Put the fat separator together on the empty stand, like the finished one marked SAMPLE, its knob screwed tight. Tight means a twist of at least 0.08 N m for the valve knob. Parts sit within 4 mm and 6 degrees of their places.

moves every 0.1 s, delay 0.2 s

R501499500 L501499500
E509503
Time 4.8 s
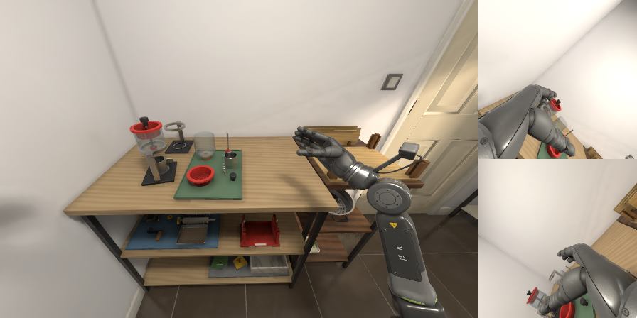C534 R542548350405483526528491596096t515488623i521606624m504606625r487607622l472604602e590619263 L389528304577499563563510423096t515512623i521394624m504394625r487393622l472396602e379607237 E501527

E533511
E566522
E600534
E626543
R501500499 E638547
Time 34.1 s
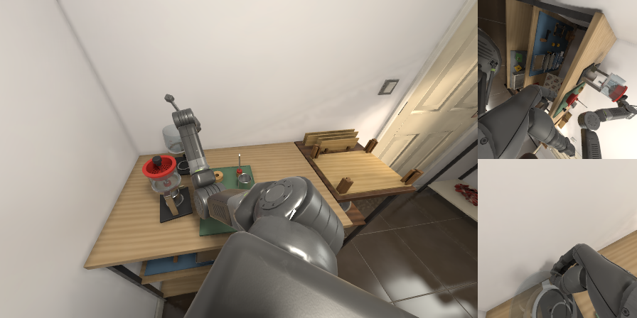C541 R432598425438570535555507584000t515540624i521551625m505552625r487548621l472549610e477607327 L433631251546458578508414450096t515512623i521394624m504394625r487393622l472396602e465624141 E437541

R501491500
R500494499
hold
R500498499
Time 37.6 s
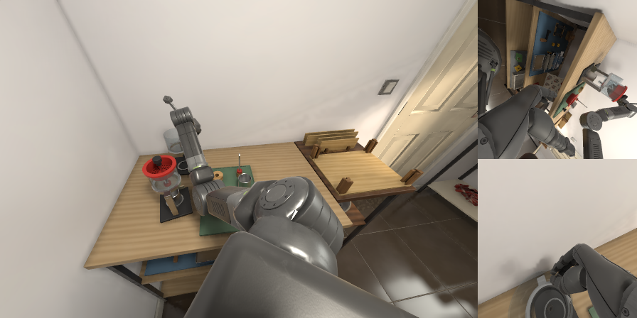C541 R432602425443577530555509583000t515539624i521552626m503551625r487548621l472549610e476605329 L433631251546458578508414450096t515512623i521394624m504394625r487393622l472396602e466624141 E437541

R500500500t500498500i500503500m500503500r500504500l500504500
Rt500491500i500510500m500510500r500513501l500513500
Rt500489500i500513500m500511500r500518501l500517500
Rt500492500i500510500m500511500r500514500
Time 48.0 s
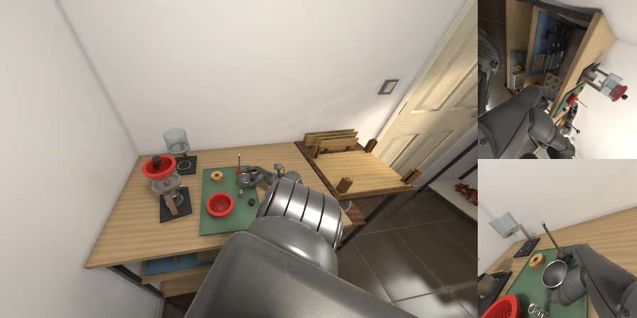C541 R505639378412546490489500599053t515512624i523580625m506581625r490540563l479539557e517635292 L433631251546458578508414450096t515512623i521394624m504394625r487393622l472396602e465624141 E437541

hold
R498493500t501518498r500501497l500501498
R498482499
R494469496500501500500e494499503
R487459490500503500500r499501498l500501499e487499498
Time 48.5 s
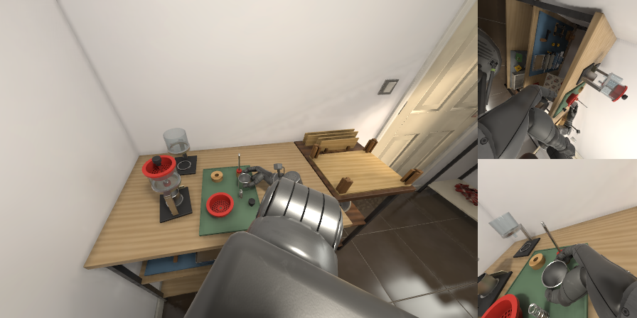C541 R505639378412546490489500599053t515512624i523579625m506581625r490540559l479539553e517635292 L433631251546458578508414450096t515512623i521394624m504394625r487393622l472396602e465624141 E437541

R477455484500505500500e479499492
R468458479500506500500e483501481
R460465478500505500500r500502499l500501499e494502472
R455472480500505500500e505502468
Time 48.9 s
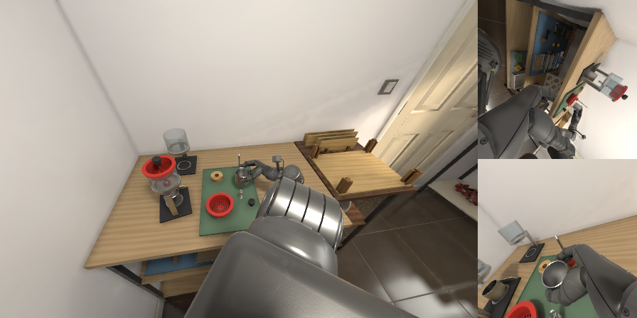C541 R502627376411546492491500600053t515512624i523579625m506581625r490541557l479540552e512635292 L433631251546459578508414450096t515512623i521394624m504394625r487393622l472396602e465624141 E437541

R451480489500505501500e508501473
R448488500500506501500e507501483
R449499514500506501500e509501497
R455508527500506500500e512501510
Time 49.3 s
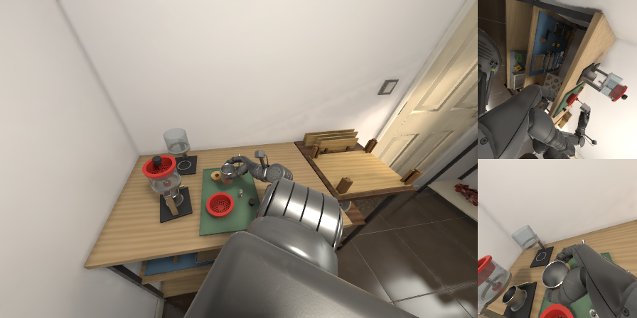C541 R485614369411546500500500600053t515512624i523579625m506581625r490543556l478542551e512635281 L433631251546458578508414450096t515512623i521394624m504394625r487393622l472396602e465624142 E437541

R462516538500506500500e516500521
R470521543500506500500e519499528
R475524545500506500500e520498532
R478526547500506500500e520496536
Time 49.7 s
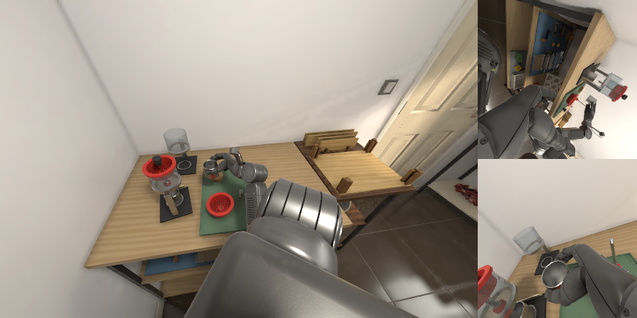C541 R467615377411545507508500600053t515512624i523579625m506581625r490543556l478542551e516635284 L433631251546458578508414450096t515512623i521394624m504394625r487393622l472396602e465624142 E437541

R479527547500506500500e517493538
R480528546500506499500e505493536
R479526541500506499500e489494528
R479522533500506499500
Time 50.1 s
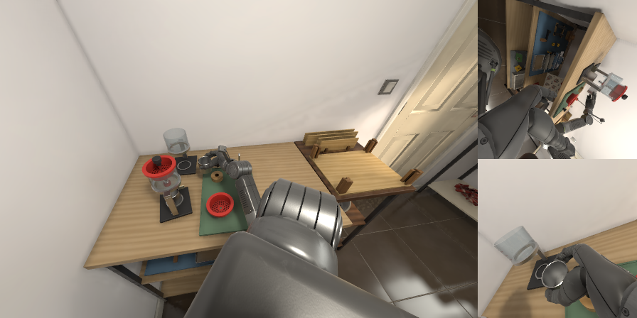C541 R458625394412545513515500599053t515512624i523579625m506581625r490543556l478542551e524634297 L433631251546459578508414450096t515512623i521394624m504394625r487393622l472396602e465624141 E437541

R481517522
R484512514500503500500
R490507508500502500500t503518498
hold
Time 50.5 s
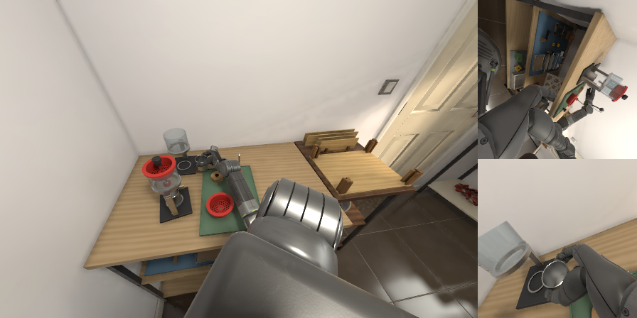C541 R450634407413545518521500598053t515512624i523579625m506581625r490543556l478542551e518632305 L433631251546459578508414450096t515512623i521394624m504394625r487393622l472396602e465624141 E437541

hold
hold
hold
hold
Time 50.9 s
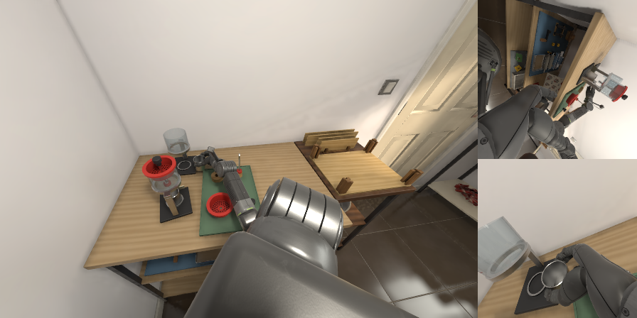C541 R447636410413545520522500597053t516512624i523579625m506581625r490543556l478542551e515632306 L433631251546459578508414450096t515512623i521394624m504394625r487393622l472396602e465624141 E437541

hold
hold
Rt500518498
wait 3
R488500503500500499500e496498506
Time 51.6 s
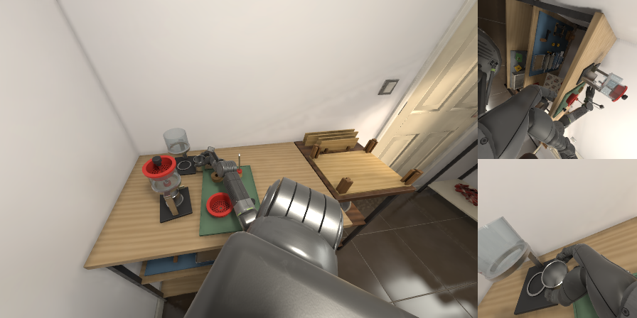C541 R448636410413545520523500597053t515512624i523579625m506581625r490543556l478542551e515632306 L433631251546458578508414450096t515512623i521394624m504394625r487393622l472396602e465624141 E437541

R477500506501500498500e491496512
R467500508501500498500e481494513
R466501508501500498500e475494510
R467500507e473493508
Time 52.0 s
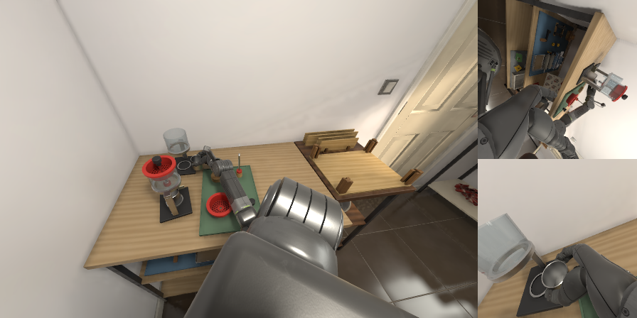C541 R442636411414546520523499597053t515512624i523579625m506581625r490543556l478542551e514631308 L433631251546458578508414450096t515512623i521394624m504394625r487393622l472396602e465624141 E437541

R471500506e476493507
R474499505e478493506
R476499505
R479498504
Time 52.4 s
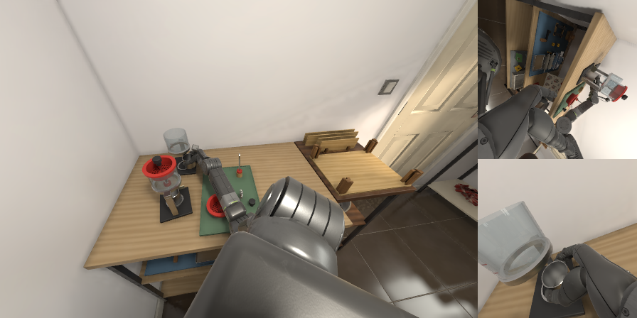C541 R431637414414547520522499597053t515512624i523579625m506581625r490543556l478542551e505628312 L433631251546459578508414450096t515512623i521394624m504394625r487393622l472396602e465624141 E437541

R484498503
R491499501
hold
R500499500
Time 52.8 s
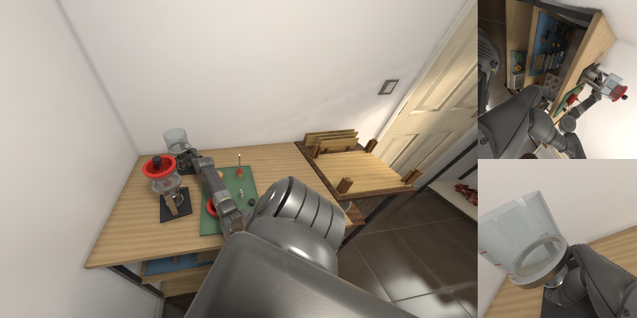C541 R423636416414548520522499597053t515512624i523579625m506581625r490543556l478542551e498626314 L433631251546458578508414450096t515512623i521394624m504394625r487393622l472396602e466624141 E437541

R500499500
hold
R500500500
R500501500
R500503500
R500504500
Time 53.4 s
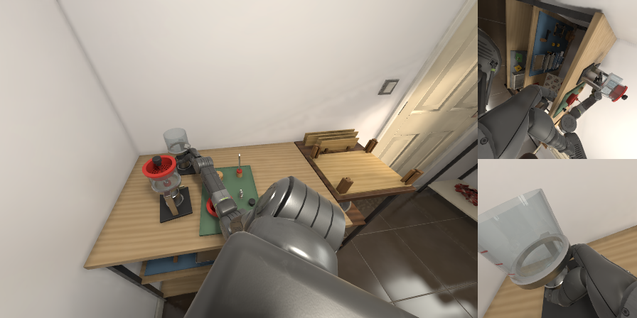C541 R423637416414548520523499597053t515512624i523579625m506581625r490543556l478542551e497625314 L433631251546458578508414450096t515512623i521394624m504394625r487393622l472396602e465624141 E437541

R500504500
R500503499
R500502499
Rt502518498
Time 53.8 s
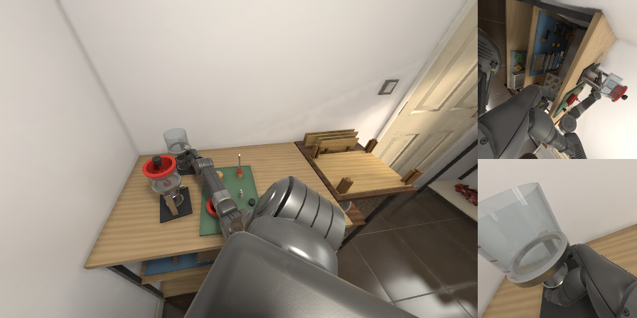C541 R423638416414548520523499597053t515512624i523579625m506581625r490543556l478542551e497625314 L433631251546458578508414450096t515512623i521394624m504394625r487393622l472396602e465624141 E437541

hold
hold
Rt501509499i500495499m500495499
Rt499500500i500499500m500499500
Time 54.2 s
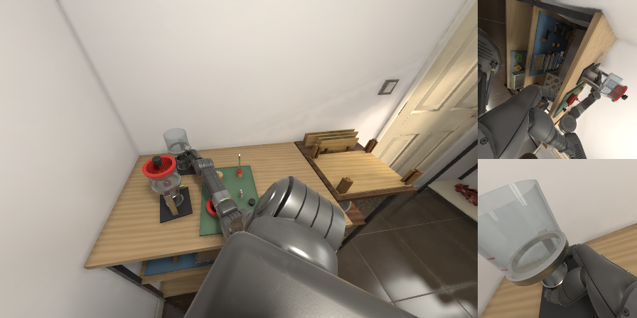C541 R423639416414547521523499597053t516512624i523579625m506581625r490543556l478542551e497626314 L433631251546458578508414450096t515512623i521394624m504394625r487393622l472396602e465624141 E437541

Rt499499500i500501500m500501500
R499500500t499499500i500502500m500502500
Rt500498500i500502500m500502500
Rt500498500i500503500m500503500
Rt500492500i500509500m500508500r500499504l500499503
Rt499492500i500511500m500509500
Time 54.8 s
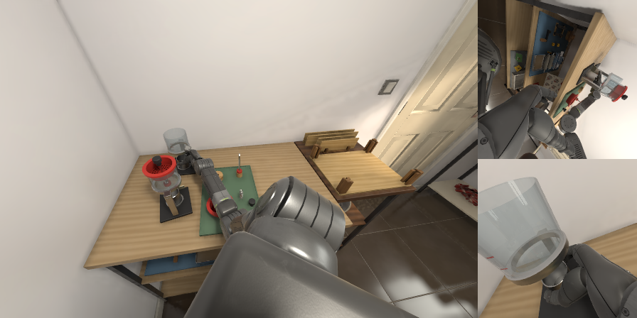C541 R423639416414548520523499597058t516509624i524582625m506583625r490543556l478542551e497626314 L433631251546458578508414450096t515512623i521394624m504394625r487393622l472396602e465624141 E437541

Rr500498507l501498506
Rl500499504
Rr500500503l500500503
Rm500501500r500500502l500500502
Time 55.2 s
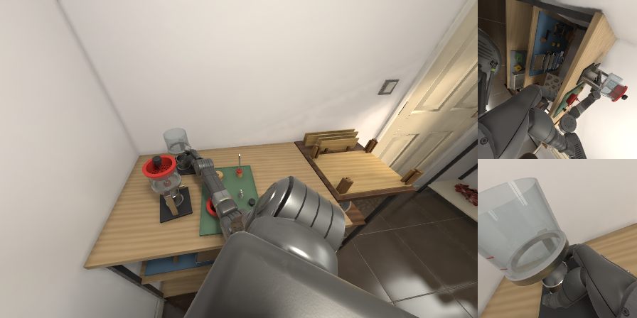C541 R423639416414548520523499597075t515502625i524592626m506592626r490542560l478540554e497625314 L433631251546458578508414450096t515512623i521394624m504394625r487393622l472396602e465624141 E437541

R504498498r500500502
R511497497
R518496495r500500502l501500501
R523496494r500499501
R527495493
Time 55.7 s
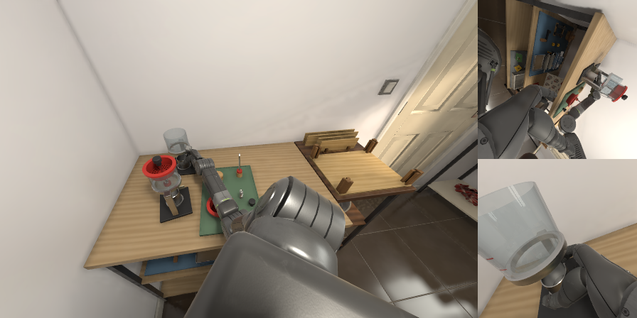C541 R425639416414548521523499597077t515501624i524593625m506593625r490541565l478540558e499626314 L433631251546458578508414450096t515512623i521394624m504394625r487393622l472396602e466624141 E437541

R531495492l500499501
R532495492
R530496493
R524497494
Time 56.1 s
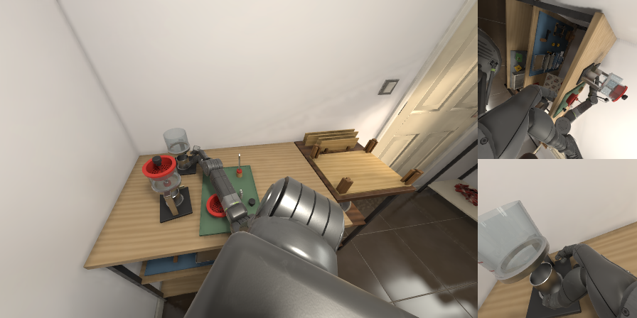C541 R435637413415548521523499597077t515501624i524593625m506593625r490540566l479539559e507629311 L433631251546458578508414450096t515512623i521394624m504394625r487393622l472396602e465624141 E437541

R516498496
R509499498
hold
hold
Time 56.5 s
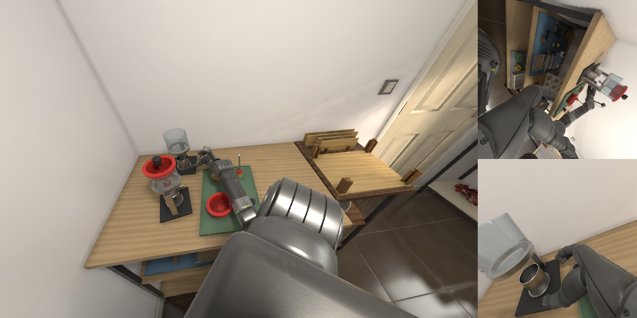C541 R445636411415548521523499597077t515501624i524593625m506593625r490540566l479539560e515631308 L433631251546459578508414450096t515512623i521394624m504394625r487393622l472396602e465624141 E437541

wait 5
Rm500499500
Rt500497500i497504500m499487497
Rt500492500i494509500m498464482
Rt501489499i494509499m499456463
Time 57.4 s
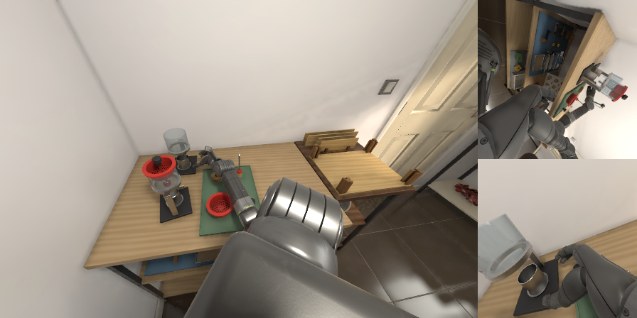C541 R446636410414548520523499597077t515501624i524593625m506593625r490540566l479539560e516631308 L433631251546458578508414450096t515512623i521394624m504394625r487393622l472396602e465624141 E437541

Rt500490498i494508498m501466454
hold
Rt500497499
Rm500499495
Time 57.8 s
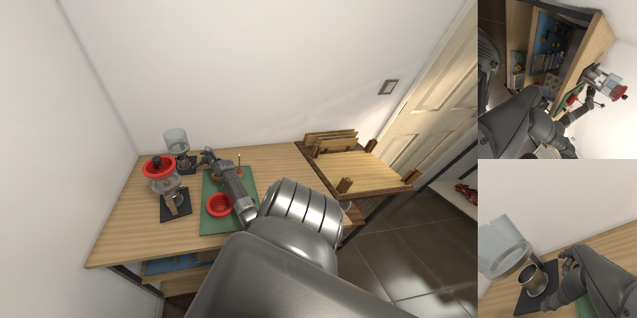C541 R446636410414548520523499597069t515491624i517601625m505548591r490540566l479539560e516631308 L433631251546458578508414450096t515512623i521394624m504394625r487393622l472396602e465624141 E437541

hold
hold
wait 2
R508493492500499497500t500511502i500495501
R518487482500497495500t500516502i500489501
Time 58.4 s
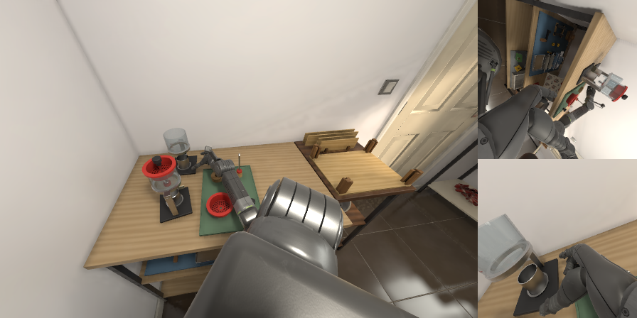C541 R446636410414548520523499597071t515487623i515603624m506544574r490540566l479539560e516631308 L433631251546458578508414450096t515512623i521394624m504394625r487393622l472396602e465624141 E437541

R527483468500495493500t500517501i500488500
R530484459500494492500t500512500i500493499e541502481
R533485453499493491500t500511500i500493499
R535487453499493491500t500513500i500489500
